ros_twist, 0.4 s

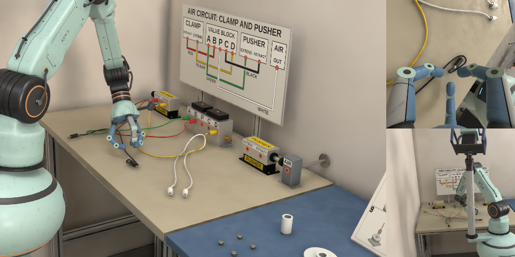R 343 105 41, -8 -58 -81, -92 -28 29, 28, tips 0 -22 133, 19 11 133, -19 11 133. Base. Camera -372 -1275 671, 53 78 -34, 83 -55 4

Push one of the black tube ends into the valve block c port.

twist: {linear: {x: 0.007, y: 0.007, z: -0.070}, angular: {x: 0.00, y: 0.00, z: 0.02}}
gripper: {position: 0.026}
thumb: {thumb_x: 0.000, thumb_y: 0.007, thumb_z: 0.000}
index: {index_x: -0.008, index_y: -0.003, index_z: 0.001}
middle: {middle_x: 0.007, middle_y: -0.003, middle_z: 0.000}
cmd_vel: {linear: {x: 0.000, y: 0.000}, angular: {z: 0.000}}
